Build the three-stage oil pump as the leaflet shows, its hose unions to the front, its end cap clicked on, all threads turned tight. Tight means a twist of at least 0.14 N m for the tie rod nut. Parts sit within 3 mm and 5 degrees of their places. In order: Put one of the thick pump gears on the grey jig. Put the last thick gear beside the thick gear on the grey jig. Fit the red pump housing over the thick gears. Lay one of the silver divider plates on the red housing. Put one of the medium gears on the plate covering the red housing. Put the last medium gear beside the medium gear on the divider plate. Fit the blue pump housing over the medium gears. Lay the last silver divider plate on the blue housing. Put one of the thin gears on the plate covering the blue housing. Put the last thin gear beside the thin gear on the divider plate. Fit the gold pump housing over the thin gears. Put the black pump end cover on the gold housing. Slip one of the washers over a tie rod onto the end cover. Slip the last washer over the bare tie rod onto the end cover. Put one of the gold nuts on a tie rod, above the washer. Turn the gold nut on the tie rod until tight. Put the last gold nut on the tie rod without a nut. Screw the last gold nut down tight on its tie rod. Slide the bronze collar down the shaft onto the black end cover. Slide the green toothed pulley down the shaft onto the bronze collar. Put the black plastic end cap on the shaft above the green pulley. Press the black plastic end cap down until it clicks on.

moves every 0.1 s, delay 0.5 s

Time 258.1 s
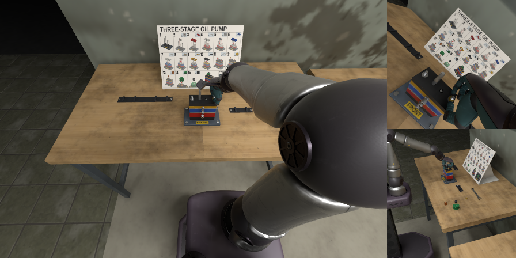C555 R525622373499600504475495597008t517531606i518563607m506544573r490540565l479539559e535531267

R500500500501480501500i500499500
R501500499501480501500
R501500499500480500500
R501499499500480500500e492505519
R501499499500480500500
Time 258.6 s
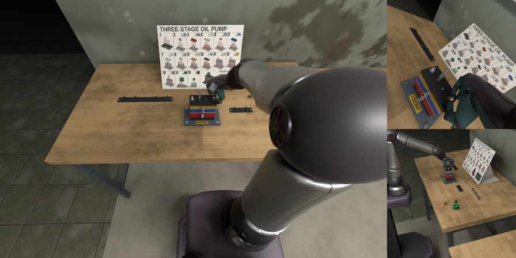C555 R525622373497600504448495585008t517531607i518564608m506544574r490540566l478539560e534531272

R501499499500481500500
R500500499500487500500
hold
hold
hold
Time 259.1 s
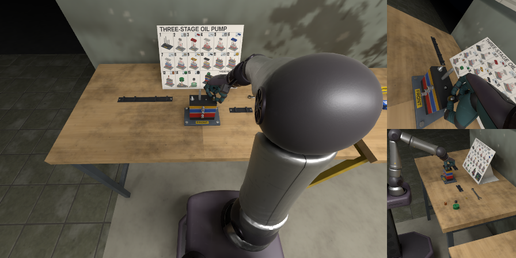C555 R525622373496600504425495566007t517531607i518563608m506544574r490540566l478539560e532533279

R501499499t500504500i500495500
hold
Rt500501500i500495500
Rt500498499i500495500
Rt501503497i501496497m500500499l501500499
Rt502514493i503488492m500500497r500500497l501500497
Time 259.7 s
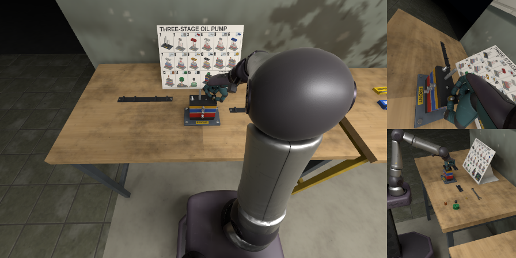C555 R525622373496600503418495557006t517532607i518562608m506544574r490540566l478539560e531534283

Rt503521488i504483487
Rt502521488i503482487m500500497r500500497l501500497
R500500498500501500500t502522486i501480485m500500497r500500497l501500497
R501500500500505500500t504522486m500500497r500500497
R501500500500511500500m500500497r500500497l500500498
R501500500500515500500i504479484m500500497r500500497l500500498
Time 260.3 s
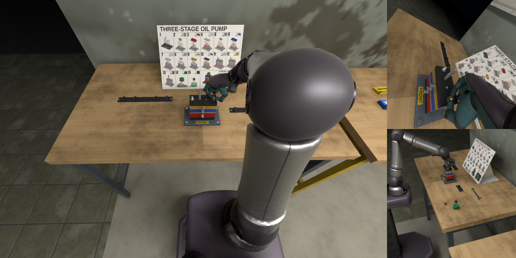C555 R525622374496600503418495557002t518533606i521558608m506544572r490540565l479539558e531534283

R501500500500516500500
R501500500500516500500m500500497r500501497l500501498
R501500500500516500500
R501500499500517500500
R501500499501516500500m500501498r499501499l500501499
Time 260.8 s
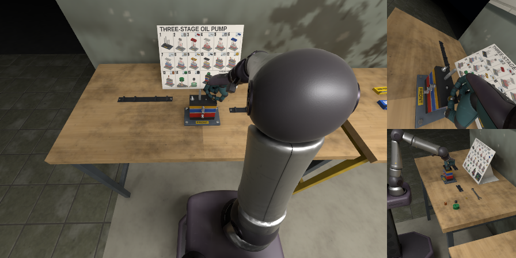C555 R525622373496600503422495562002t516534606i519558608m506544568r490540560l479539554e532533280

R501500499501511500500
hold
Rr500502499l500501499
hold
hold
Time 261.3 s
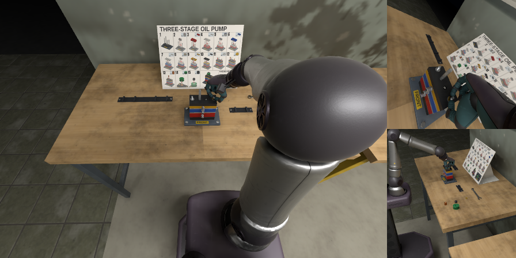C555 R525622373497600504439495579002t515534607i519558608m507544564r491541557l479540552e533532274

Rt504512494i502488493
Rt500499500i500499500r500499500l500499501
Rt500498500i500502500
Rt499495501i499504500
Rt500496501
Rt500498500i499504500m500500501r500500501
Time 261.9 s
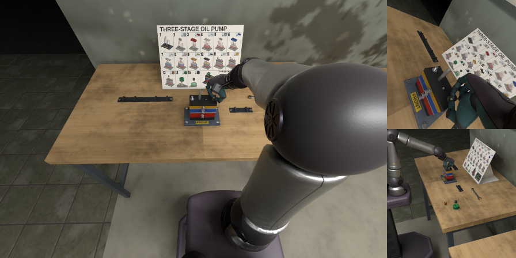C555 R525622373497600505445495583002t515534607i519558608m507545563r490543556l478542551e534531272

Rt501501499i499502500m500499505r500499504l500500503
Rt502501499m500500506l501499503
Rm500500506r500499507l501497504
Rm500500506r500499505l501498503
Rt501500500m500499505r500499504l501499503
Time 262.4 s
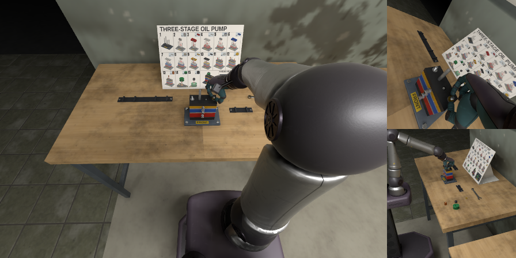C555 R525622373497600505445495583009t515529607i519562608m507545563r490542556l478541551e534531272

Rr500500502
Rr500500502l500500502
hold
Rt500497500i499503500
Rl500501501
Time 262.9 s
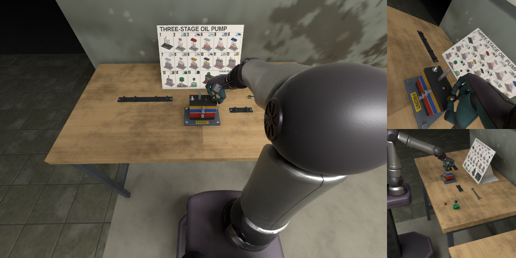C555 R525622373497600505445495583008t517530606i518563608m507544572r490540564l479538556e534531272

hold
hold
hold
hold
hold
hold
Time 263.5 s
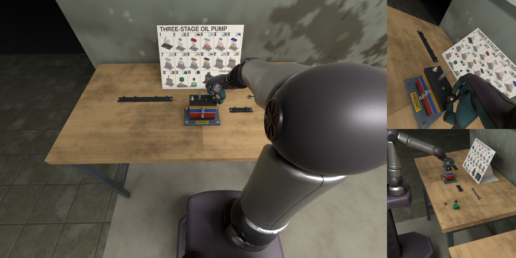C555 R525622373497600505445495583012t517527606i517566608m507543574r490540566l478539559e534531272

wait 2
R500500499500503500500t500502499i500497499
R500500499500505500500t501508497i502492496m500500498r500500498l501500499
R501499499500505500500t500504499i500496498m499500500r499500500l501500500
Rt501509497i502492497m500500498r500500498l500500498
Rt500499501i500500501m500500501r500500501l500500501
Rt501504499i501495499m500500499r500501498l500500499
R500500500t500497502i499505503m500500502r500500501l500500501
Ri500498502r500500501
Rt500507497i500495498m500500501r500500501
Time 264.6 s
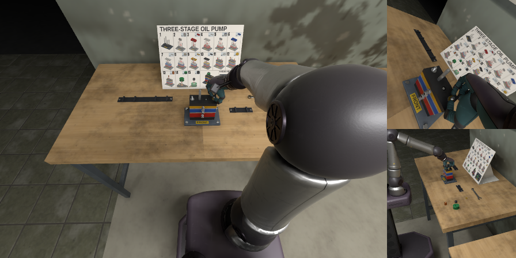C555 R525622373497600505449495586004t518533605i518560606m506543573r490540565l479539559e534531271

Rt502518491i503484491m500500497r500500497l501500498
Rt502521488i504483488
R501499499500501501500t502522487i504482488m500500497l501501497
R501499499500505501500t502523486i504481487m500500497r500500497l501500498
R501499499500510500500t503523485i505480486m500500497l500500498
R500500499500514500500m500500497r500500497l500500498
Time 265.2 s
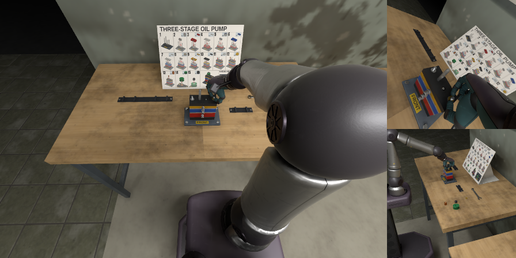C555 R525622373498600505449495586003t518533606i518558607m506543574r490540565l478539559e534531271

R501500500500516500500m500500497r500500497l500500498
R501500499500516500500
R501500499500516500500t504523484m500500497r500501498l500501498
R501500499500516500500
R501500499500515500500
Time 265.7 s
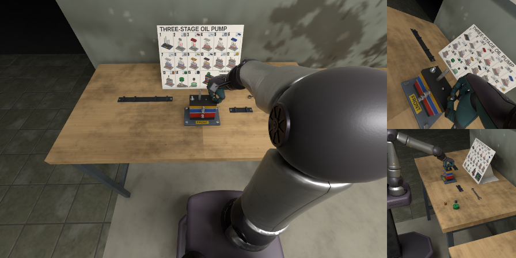C555 R525622373497600505455495589001t517534607i518558607m506543568r490540561l479540555e535531270

R501500499500511500500m500501498r499501499l500501499
hold
hold
Rm500501500r500501499l500500499
hold
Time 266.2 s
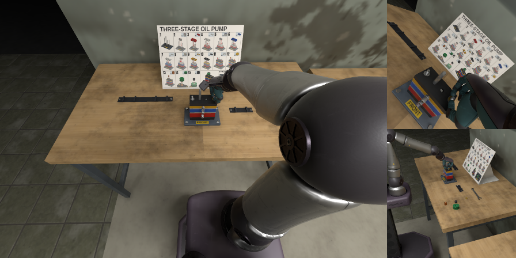C555 R525622373499600505478495597001t515534607i518558607m506543564r490541558l478541552e536531266

Rt505518488i503485490
Rt502507497i501494497
Rt500499500i500501500m500499500r500499501l500500501
Rt499496500i499503500
Rt499495501i499504500
Rt500496501
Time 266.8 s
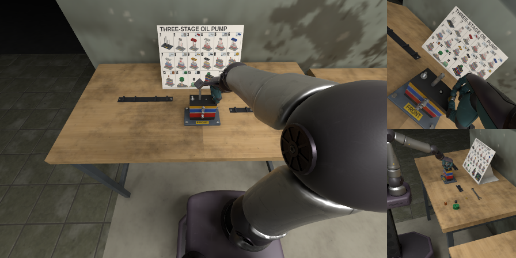C555 R525622373499600505485495599002t515534607i519558607m506545563r490542556l478542551e536530266

R501499500t501499500i499502500m500499504r500500502l501499502
Rt503501499i500501500m500500506r500500504l501499503
Ri500501500m500501507r500499503l501498505
Rm500500506r500499506l500500503
Rm500500505l500500503
Rr500500504l500500502
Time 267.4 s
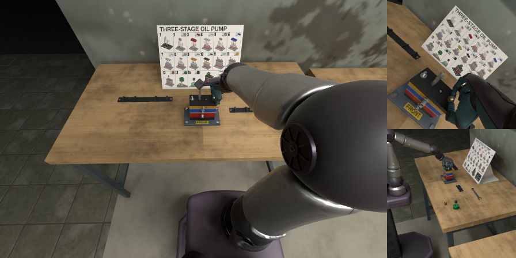C555 R525622373499600505485495599008t514530607i518562608m506544563r490541557l478541552e536530266

Rm500500502
Rr500500501
Rt500496500i499504500r500500501l501500501
hold
hold
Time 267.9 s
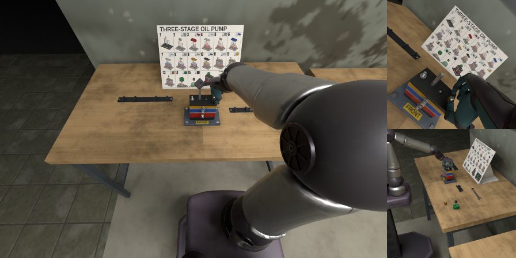C555 R525622373499600505485495599007t517531606i518563608m507544573r490540565l478540558e536531266

Rl500499501
hold
hold
hold
hold
hold
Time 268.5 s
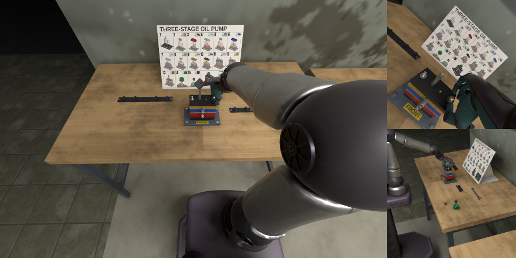C555 R525622373499600505485495599013t517527606i517567608m507544574r490540566l478539560e536531266

hold
R500500499500498500500t500502499i500498499
R500499499501496500500t501510496i502491496m500500498r500500498l501501498
Rt501503499i501497499m499500500r500500499l501500500
R501499499t501510496i501491496m500500498r500500498l500500498
Rt500499501i500500501m500500501r500500501l500500501
Rt501506498i501493498m500500499r500501498l500500498
Rt500497502i499505504m500500502r500500501l500500501
Rt500496503i499504503r500500501
Ri499505503
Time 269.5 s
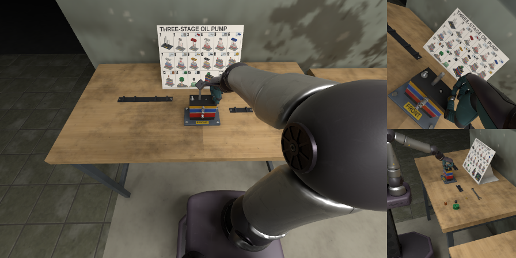C555 R525622373499600506482494598004t518533604i518561605m506543573r490540565l479539559e536530266

R501500500t500498501i500502500
R501501499
Rt500501499
R501500499
hold
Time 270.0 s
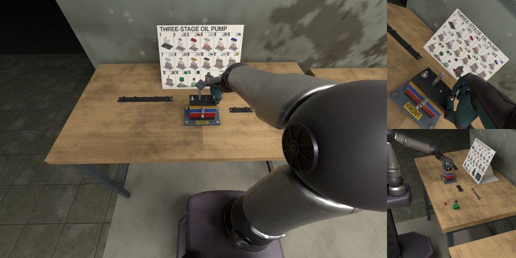C555 R525622373499600506481494598007t518530607i518563608m506543574r490540566l478539559e536530266

hold
Rt500505500i500495500
hold
Rt500503500i500495500
Rt500498500i501495500
Ri501495500
Rt500503498i500497498
